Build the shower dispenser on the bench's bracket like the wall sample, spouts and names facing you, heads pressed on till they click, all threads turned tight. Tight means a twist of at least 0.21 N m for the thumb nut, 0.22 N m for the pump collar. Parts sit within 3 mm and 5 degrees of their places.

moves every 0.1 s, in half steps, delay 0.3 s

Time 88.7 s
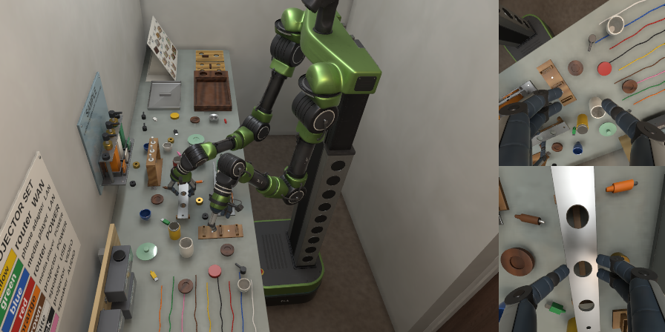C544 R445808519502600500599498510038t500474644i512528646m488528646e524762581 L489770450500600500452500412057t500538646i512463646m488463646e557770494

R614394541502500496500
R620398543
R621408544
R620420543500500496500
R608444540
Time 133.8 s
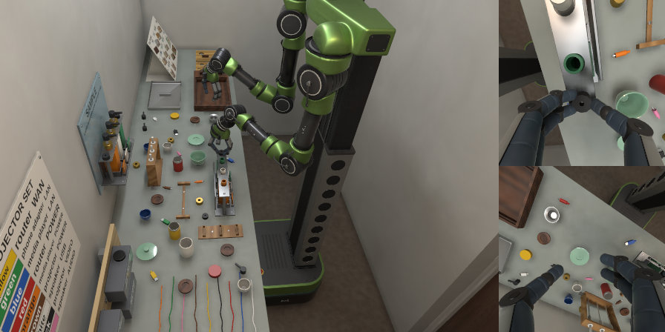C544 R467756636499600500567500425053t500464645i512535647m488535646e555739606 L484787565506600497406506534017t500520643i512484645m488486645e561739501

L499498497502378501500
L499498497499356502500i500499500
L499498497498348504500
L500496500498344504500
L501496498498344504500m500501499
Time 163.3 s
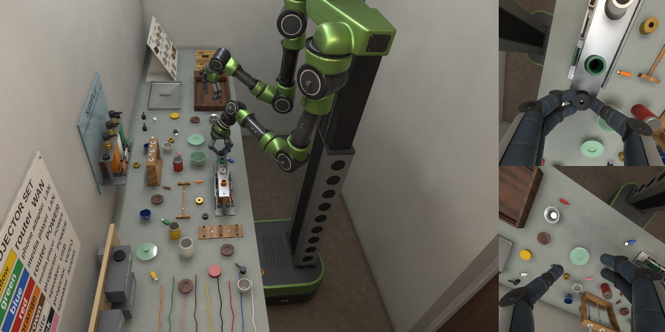C544 R467756636499600500567500425053t500464645i512535647m488535646e555739606 L484787565505600500402505481016t500519643i512483646m488488645e557738506

Lt500479491m500510495
Lt500480491m500509496
Li500523490
Lt500481492m500508496
Lt500485494i500518493m500506497
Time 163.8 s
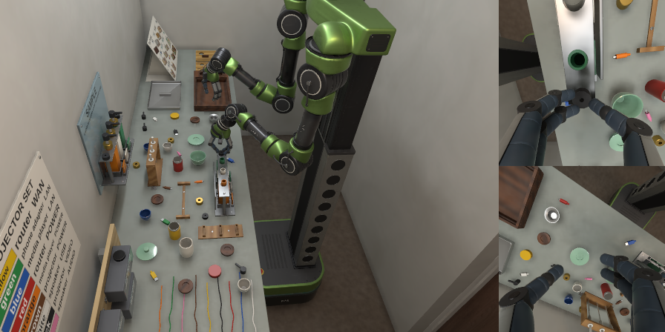C544 R467756636499600500567500425053t500464645i512535647m488535646e555739606 L484787566504600499400504508015t500519643i512482646m488491644e559738503

Lt500495498i500506498m500502499
Lt500501500i500499500m500499500
Lt500502500i500498500m500498500
L503498490500502500500t500503500i500498500m500496500
Lt500504500i500497500m500495500
Lt500507501i500495500m500485501
L503500490t500504502m500483502
Lm500485502
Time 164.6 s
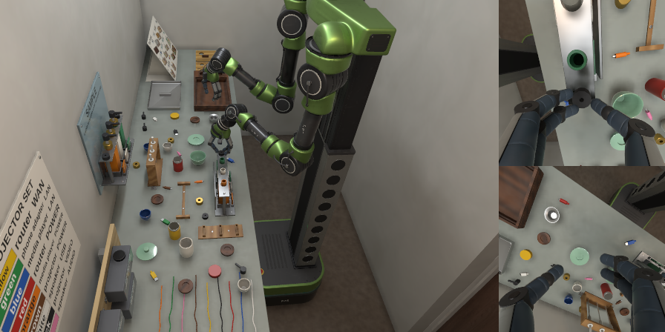C544 R467756636499600500567500425053t500464645i512535647m488535646e555739606 L484787565504600500400504509024t500524643i512478647m488486645e559738502

Lm500495501
L502498501500496500500m500501500
L502492501500476500500
L503486499500452500500
L503480499500434500500
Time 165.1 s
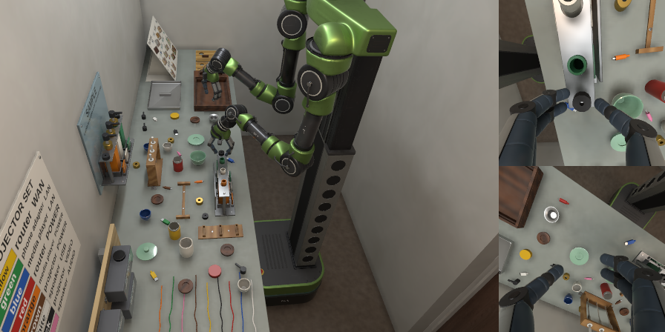C544 R467756636499600500567500425053t500464645i512535647m488535646e555739606 L484787564504600499400504508037t500527645i512474647m488473647e560738502

L503476499499428502500
L502462496499444502500
R503500495t500504500i500495499m500496500 L502450492499462502500
R502506474500498500500t500505500 L504444475500474500500
R500514445500496500500t500505500i500495500m500495500 L508448455498474499500
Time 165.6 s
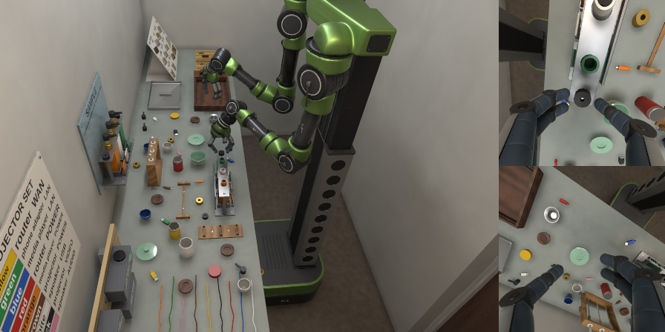C544 R467756636499600500567500425053t500464645i512535647m488535646e555739606 L484782564504600501405504469036t500527645i512474647m488474647e557738506

R497526408501490498500i500498500m500498500 L511458420498466499500
R495536377501482498500t500510498i500492499m500492499 L516466389497456501500
R494546354503476499500t500503500i500498500m500498500 L523470360497448501500
R492550341500474500500t500498501i500501501 L529472343496442500500
R493552335500474500500i500503501m500502501 L537472334496438500500
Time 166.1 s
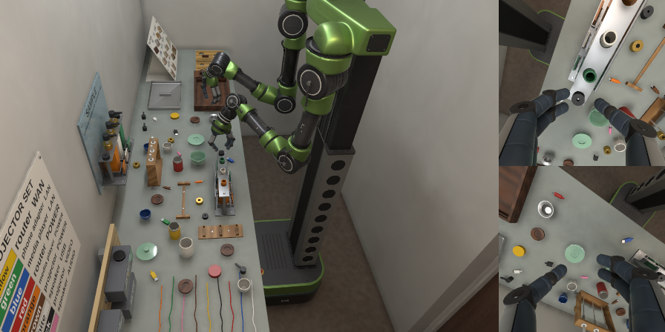C544 R466760624500600500570500428040t500472645i512528646m488529646e557739606 L485774554504600502413504451036t500527645i512474647m488474647e558738503

R491552334500474500500 L542472332496438500500
R491552334498474499500t500499500 L545472331496436500500
R492552332498474499500 L547474332496436500500
R495552332498472499500 L549474331495436502500
R497550331498472499500 L553474333496436503500
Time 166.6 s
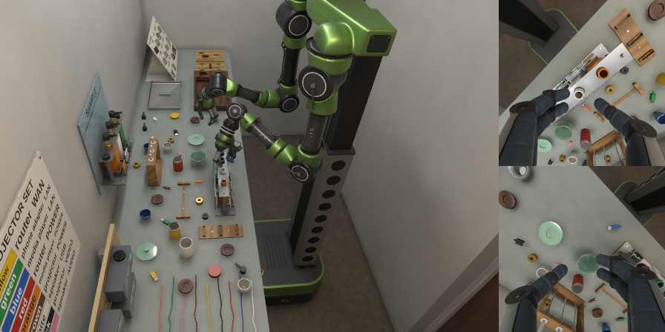C544 R464770593500600502581501442042t500470646i512528647m488529647e556739608 L491768523503600502439503421036t500527645i512474647m488474647e571738493

R499550332498470499500 L555474334496436503500
R499550332499470497500 L556474335497438501500
R496550333499472497500 L558476336496438500500
R493552335499474497500 L560474337496438500500
R486554336498474499500 L564474337496438500500
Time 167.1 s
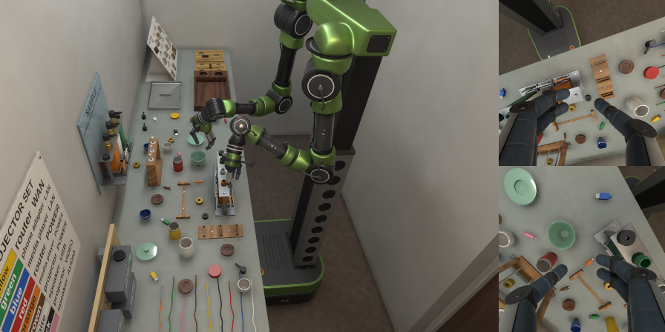C544 R462780560501600503591500459042t500470646i512529647m488529647e546738602 L500763490501600502478502402036t500527645i512474647m488474647e584737494

R481556336498476499500 L568474339496440500500
R481558336498478499500 L569476346496444500500
R484556339498478499500 L567478357497450501500
R495548348498474499500 L558480383497464501500
R510538362498470499500 L545484411496476500500
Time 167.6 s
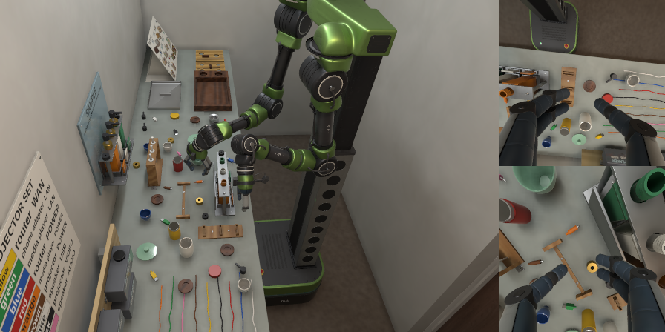C544 R459792528502600504597499475042t500470646i512529647m488529647e533734585 L512758458500600501519501402036t500527645i512474647m488474647e582737504

R534524385496466498500 L529490445
R555512409495464497500 L517494473
R562512438493464496500 L509496491498498499500
R558520459493468496500
R541538479493476496500
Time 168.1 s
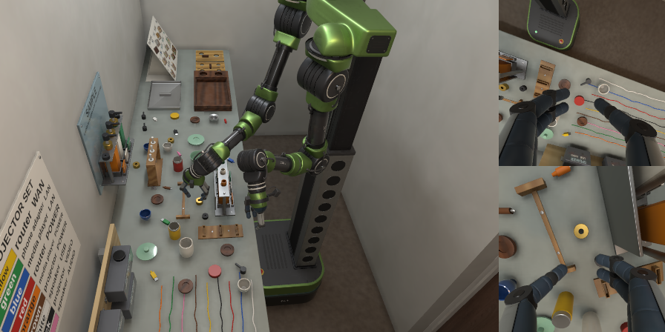C544 R463799500503600504600497497042t500470646i512529647m488529647e526727569 L520756441500600500536500407036t500527645i512474647m488474647e575738505

R524552490
R511558497
R505554498
R503540499
hold
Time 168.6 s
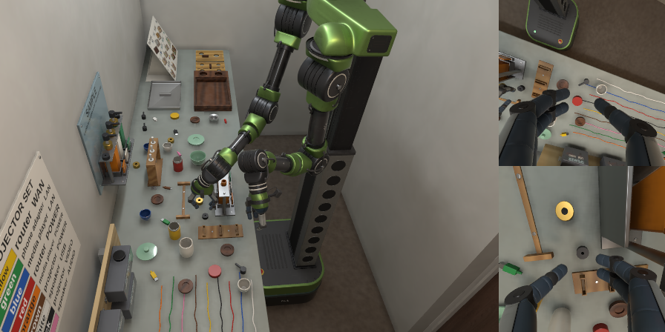C544 R469807496504600501599496510042t500470646i512529647m488529647e528727568 L520756440500600500536500407036t500527645i512474647m488474647e575738505

R501508503499500502500
R501502503
hold
hold
hold
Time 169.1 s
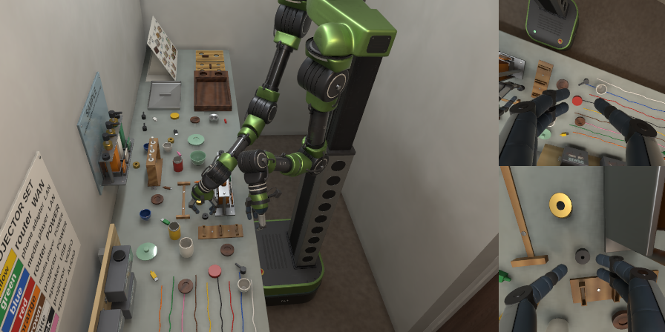C544 R470812495504600501599496510042t500470646i512529647m488529647e527726566 L520756440500600500536500407036t500527645i512474647m488474647e575738505

hold
hold
R502498505 L502500505
hold
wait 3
R503510504
